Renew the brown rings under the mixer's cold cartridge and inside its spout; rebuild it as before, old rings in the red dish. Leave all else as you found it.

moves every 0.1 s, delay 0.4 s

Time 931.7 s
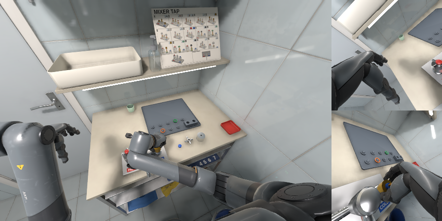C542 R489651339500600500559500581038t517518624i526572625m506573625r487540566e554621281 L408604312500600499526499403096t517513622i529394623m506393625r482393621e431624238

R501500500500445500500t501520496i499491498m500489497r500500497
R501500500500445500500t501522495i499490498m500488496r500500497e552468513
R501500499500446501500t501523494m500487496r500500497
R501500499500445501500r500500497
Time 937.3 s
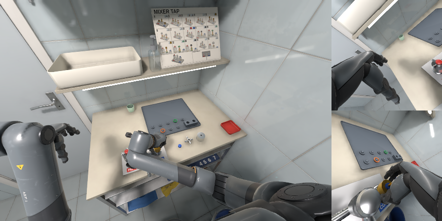C542 R489650339500600500562500578050t517513624i527580625m506580624r487540566e553621281 L408604312500600499526499403096t517513622i529394623m506393625r482393621e431624238

R500500500500498500500t500504500i500495500m500496500
R500500499500497500500t500504500i500495500m500496500
R501500499500496500500t500499500i500495500m500499500
R501501500500491500500t500501500i500499500
R500501500500473500500t500510498i500496499m500496499r500500499e530494506
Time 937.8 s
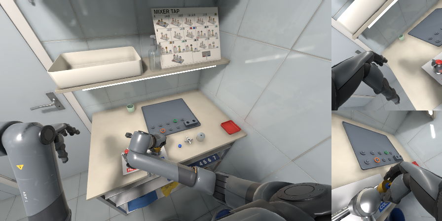C542 R489650339500600500561500580039t517518624i526573625m506574624r487540566e553621281 L408604312500600499526499403096t517513622i529394623m506393625r482393621e430624238

R500500499500455500500t501520496i499492498m500492498r500500497
R501499499500447500500t501525494i499488497m500489497e558481510
R502499499500445500500r500500497
R502499500500445500500t501524494i499487497m500489497r500500497e553468513
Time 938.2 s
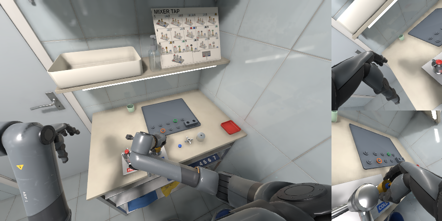C542 R489651339500600500543500590036t517519624i526571625m506573624r487540566e560620282 L408604312500600499526499403096t517513622i529394623m506393625r482393621e431624238

R502499500500445501500r500500497
R502499500500445501500r500500497e537456523
R502500500500446501500
R502500501500449501500r500501497
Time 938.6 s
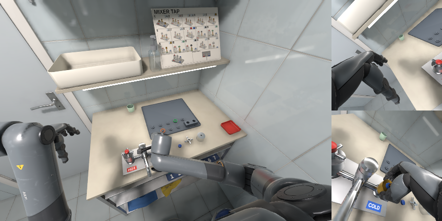C542 R489651338501600499464501593034t517521624i526571625m506572624r487540562e583610287 L408604312500600499526499403096t517513622i529394623m506393625r482393621e431624238

R502500501500452500500
R502500502500454500500
R502500502499455500500m500488496r500501499
R502500502499454500500
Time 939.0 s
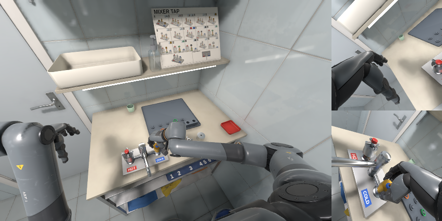C542 R489651338501600500408501538034t517521624i526570625m506572624r487541559e594590298 L408603312500600499526499403096t517513622i529394623m506393625r482393621e430624239

R501500502500449500500
R500499502500446500500
R500499502499445500500
R499499502499451500500
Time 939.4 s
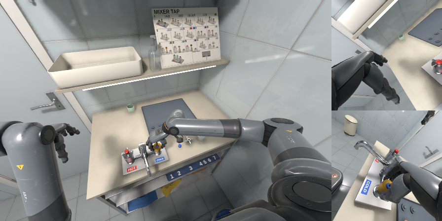C542 R490651338501600500404501471034t517521624i526570625m506572624r487542557e588579310 L408603312500600500526500403096t517513622i529394623m506393625r482393621e431624239

R499499501500472500500
R498499500500491500500
hold
hold
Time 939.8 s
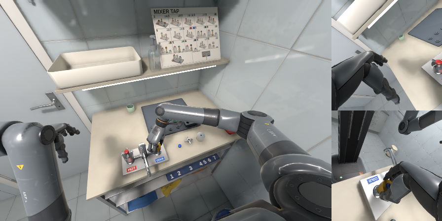C542 R490651338500600500452500412034t517521624i526570625m506572624r487542557e570580318 L408603312500600499526499403096t517513622i529394623m506393625r482393621e430624238

Rt501516496i499492498m500493498r500501500
Rt500504500i500498500m500498500r500501500
R499499500500501500500t500499500i500501500m500501500r500499500
R499499500500503500500t500499500i500502500m500502500r500499500
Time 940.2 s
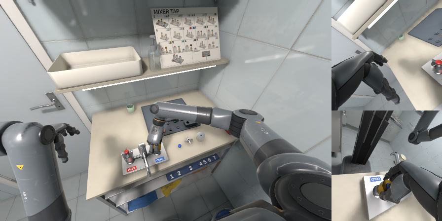C542 R490651338500600500459500409034t517521624i526570625m506572624r487542557e568580318 L408603312500600499526499403096t517513622i529394623m506393625r482393621e430624238

R499500500500505500500t500499500i500502500m500502500
R499500500500509500500t500498500i500502500m500502500
R499500500500527500500t500494500i501507500m500506500r500499502e523498493
R500500500500545500500i501507500r500499505
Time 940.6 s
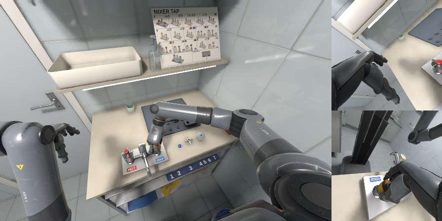C542 R490650338500600500457500410038t517518624i526572625m506574625r487542557e569580318 L408603312500600499526499403096t517513622i529394623m506393625r482393621e430624239

R501500499500552500500r500499507
R501500499500553500500t499499500 L502499500
R497499500500551501500t499501500r500500504e533506477 L500500500
R496500500500549500500r500500503e525527468
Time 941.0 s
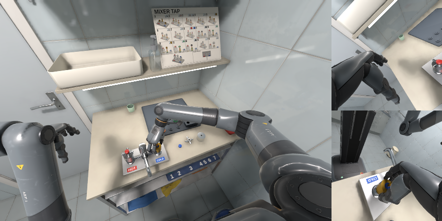C542 R490651338501600500426501433048t517514624i526578625m506579625r487541559e579579315 L408604312500600499526499403096t517513622i529394623m506393625r482393621e431624238

R497499500500549500500e516540463
R499499500501550501500
R500500500501551501500
R500500501501553500500
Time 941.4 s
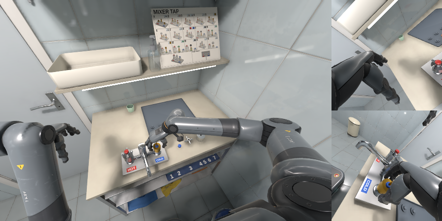C542 R490651338501600499400501502050t516513624i527580625m506580625r487540565e592584304 L408604312500600499526499403096t517513622i529394623m506393625r482393621e431624238

R499500502501555499500
R499500502501556499500
R499500501501556499500
R500500501501556499500e445528488
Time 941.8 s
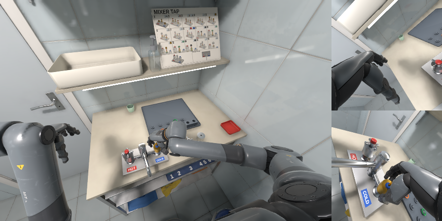C542 R489651338500600498429501571050t516513624i527580625m506580625r487540566e590602290 L408604312500600499526499403096t517513622i529394623m506393625r482393621e430624238

R500500501500556499500
R500500501500555499500
R499500499500545499500e452505499
R499500498500523499500
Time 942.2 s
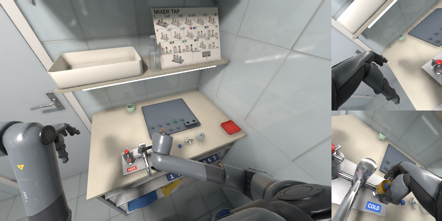C542 R489651339499600500505501600050t516514624i527580625m506580625r487540566e571618281 L408604312500600499526499403096t517513622i529394623m506393625r482393621e430624238

hold
R502499500500501499500
hold
hold
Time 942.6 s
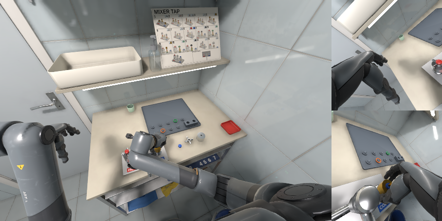C542 R489651339499600500562500579050t516514624i527580625m506580625r487540566e553621280 L409604312500600499526499403096t517513622i529394623m506393625r482393621e431624238

Rt500505500i500495500m500495500
R500500500500499500500
Rt500505500i500495500m500495500
R501500500500498500500t500505500i499495500m500495500
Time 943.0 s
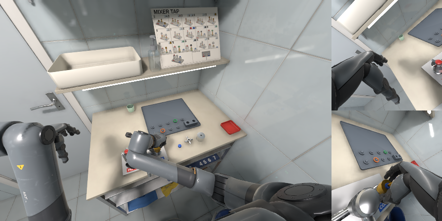C542 R489650339500600500563500578050t516514624i527580625m506580625r487540566e552621280 L408604312500600499526499403096t517513622i529394623m506393625r482393621e430624238

R500500500500498500500t500505500i499494500m500495500
R500500500500497500500t500499500i499494500m500495500
R500500500500496500500t500502499i500499499m500499499
R500501500500491500500t501512498i500496499m500496499r500500499
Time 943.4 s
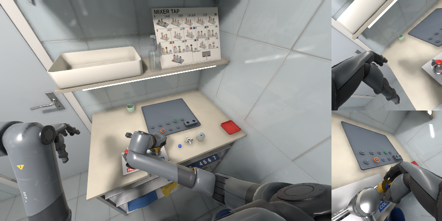C542 R489650339500600500561500579039t517518624i526574625m506574625r487540566e553621280 L408604312500600499526499403096t517513622i529394623m506393625r482393621e430624238

R499500499500473500500t501522495i499492498m500492497r500500497
R500500499500455500500t502526493i499489497m500489496e550488509
R501500500500447500500m500488496r500500497
R501500500500445500500i499488497r500500497
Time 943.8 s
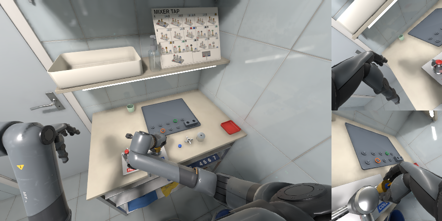C542 R489651339500600500555500584036t517519624i526571624m506572624r487540566e555621280 L408604312500600499526499403096t517513622i529394623m506393625r482393621e431624238

R501500500500445500500t502524494r500500497e552469514
R501500500500445501500r500500497
R501500500500446501500
R501500500500446500500r500501497
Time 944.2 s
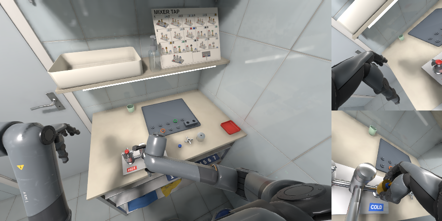C542 R489651339500600500483500599034t517521623i526570624m506572624r487540562e577614284 L408604312500600499526499403096t517513622i529394623m506393625r482393621e430624238

R501500500499448500500
R501501500499451500500
R502501500499453500500r500501499
R502500501499454500500
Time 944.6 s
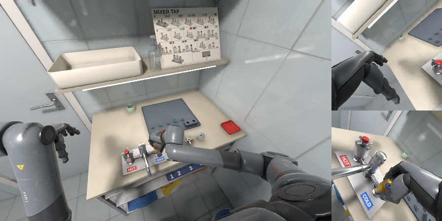C542 R489651338501600500416500555034t517521623i526570624m506572624r487541559e593597294 L408604312500600499526499403096t517513622i529394623m506393625r482393621e430624238

R501500501499453500500
R501500501499449500500
R500500500499446500500
R500500500500445500500
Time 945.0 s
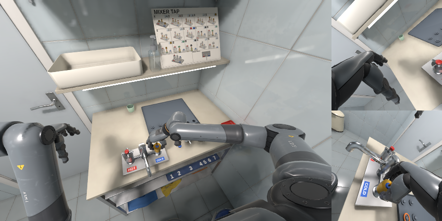C542 R490650338501600500401501486034t517521623i526570624m506572624r487542557e591581307 L408604312500600500526500403096t517513622i529394623m506393625r482393621e431624238

R500499500500453500500
R499498500499474499500
R500497500
R500495500
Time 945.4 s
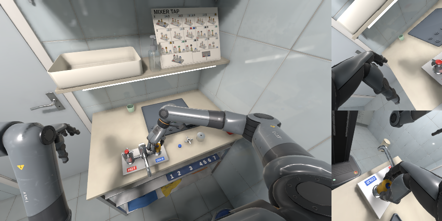C542 R490651338500600501440500420034t517521623i526570624m506572624r487542557e574581316 L408604312500600499526499403096t517513622i529394623m506393625r482393621e430624238

hold
R499498500
hold
hold
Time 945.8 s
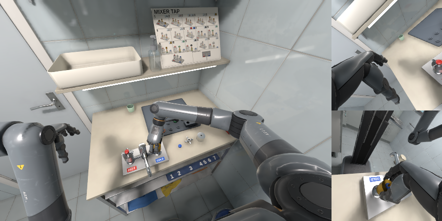C542 R490650339500600500459500409034t517521623i526570624m506572624r487542557e568580318 L408604312500600499526499403096t517513622i529394623m506393625r482393621e430624238

hold
R500499499
hold
R500496500500506500500
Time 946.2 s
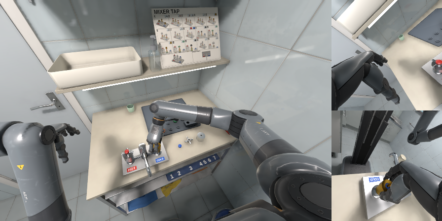C542 R490649339501600500459500409034t517521623i526570624m506572624r487542557e568580318 L408604312500600499526499403096t517513622i529394623m506393625r482393621e431624238

R500493500500515500500
R500493499500529500500e528496492
R501496499500543500500e538495487
R501494499500540501500
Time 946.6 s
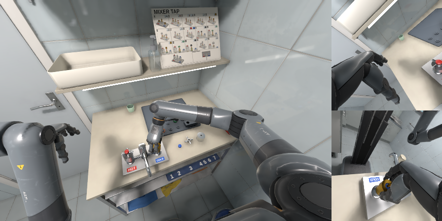C542 R490649338501600500456500410034t517521623i526570624m506572624r487542557e569580318 L408604312500600499526499403096t517513622i529394623m506393625r482393621e431624238

R500489499500527501500
R500486499500520500500
R499486500500518500500
R500487500500518500500
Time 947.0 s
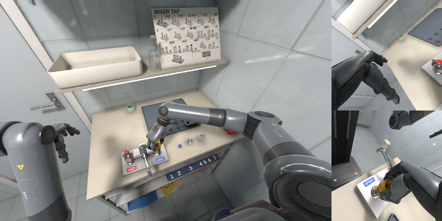C542 R490646339500600500417500444034t517521623i526570624m506572624r487542557e583578313 L408604312500600499526499403096t517513622i529394623m506393625r482393621e430624238

R501486500500518500500
R501486500500518500500
R500486499500518500500
R500488499500512500500
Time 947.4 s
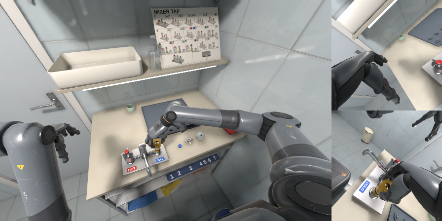C542 R490640338501600500404500470034t517521623i526570624m506572624r487542557e590575310 L409604312500600499526499403096t517513622i529394623m506393625r482393621e431624238

R500490500
R500494500
hold
hold
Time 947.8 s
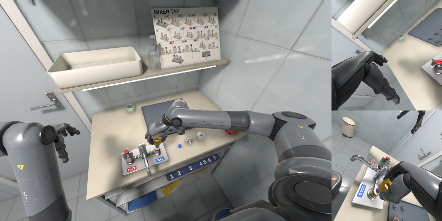C542 R490634338500600500400500494034t517521623i526570624m506572624r487542557e594573308 L408604312500600499526499403096t517513622i529394623m506393625r482393621e430624238

hold
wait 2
R499499500e499518494
Re497535488
Re494540485
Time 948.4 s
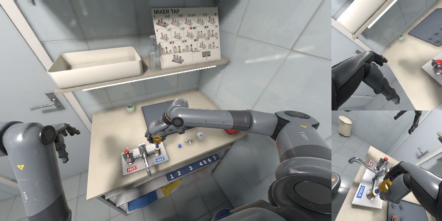C542 R490633338500600500400500494034t517521623i526570624m506572624r487542557e595572308 L408604312500600499526499403096t517513622i529394623m506393625r482393621e430624238

Re491540483
Re488540482
R499499500e484540481
Re480539480
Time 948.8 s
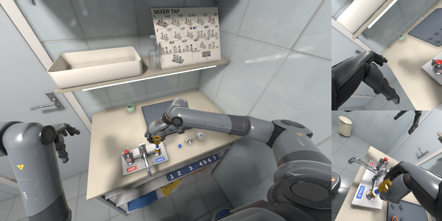C542 R490633338500600500400500494034t517521623i526570624m506572624r487542557e593584304 L408604312500600499526499403096t517513622i529394623m506393625r482393621e430624238

Re476537478
R500500500500500500500e472535477
R500499501e461542471
R500500500e461534473
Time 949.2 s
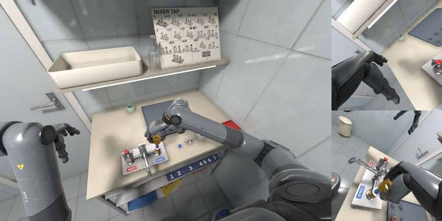C542 R490633338500600500400500494034t517521623i526570624m506572624r487542557e586601295 L408604312500600499526499403096t517513622i529394623m506393625r482393621e430624238

R499499500501500500500e462525477
R500499500e459522477
R500499500e460516480
Re475508489
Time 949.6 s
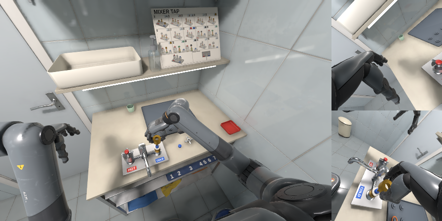C542 R490633339500600499400500495034t516521623i526570624m506572624r487542557e573615286 L408604312500600499526499403096t517513622i529394623m506393625r482393621e430624238

hold
hold
hold
R511495504500501500500
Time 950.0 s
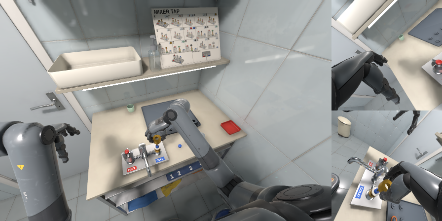C542 R490633338500600499400500495034t516521623i526570624m506572624r487542557e558622277 L408604312500600499526499403096t517513622i529394623m506393625r482393621e431624238

R524492509500503500500
R536493514500506500500
R544495517500510500500
R549496519500513500500e514501493
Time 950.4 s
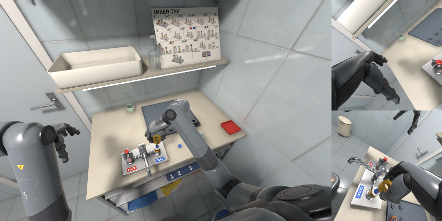C542 R492632339500600500400500495034t516521623i526570624m506572624r487542557e558622278 L408604312500600499526499403096t517513622i529394623m506393625r482393621e431624238

R551498519500515500500
R550498520500516500500
R550499520500517499500
R550500520500517499500
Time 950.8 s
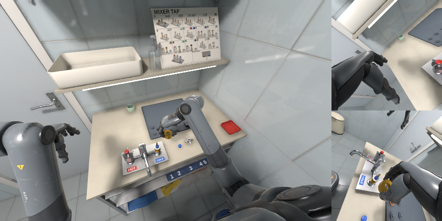C542 R510630346500600500400500509034t516521623i526570624m506572624r487542557e565622276 L408604312500600499526499403096t517513622i529394623m506393625r482393621e430624238

R551502519500516500500e510498496
R549509519500516500500
R546518518500516500500
R542526517500517499500
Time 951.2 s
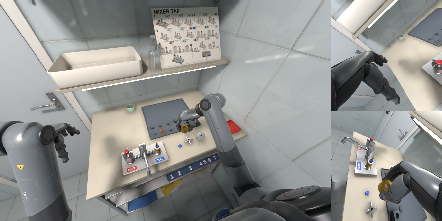C542 R532629355500600499406500534034t516521623i526570624m506572624r487542557e571621273 L408604312500600499526499403096t517513622i529394623m506393625r482393621e431624238

R539532516500517499500
R537536515501516500500
R535537514501515500500
R532535513500514499500
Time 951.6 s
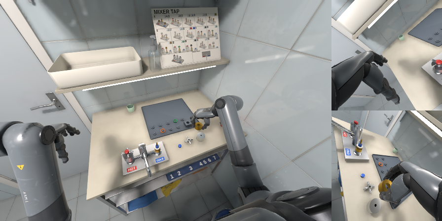C542 R553637363500600499417500556034t516521623i526570624m506572624r487542557e575621271 L408604312500600499526499403096t517513622i529394623m506393625r482393621e430624238

R528531511500511499500
R522525509501507499500
R516520507501503500500
R510515505
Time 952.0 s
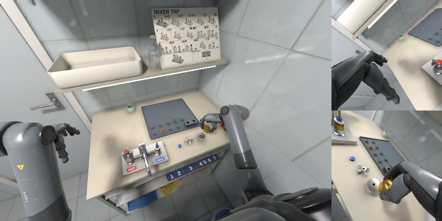C542 R569652368499600499432500574034t516521623i526570624m506572624r487542557e576621268 L408604312500600499526499403096t517513622i529394623m506393625r482393621e430624238

R505511502500501500500
R501509501e495502501
R499508500
R499507500
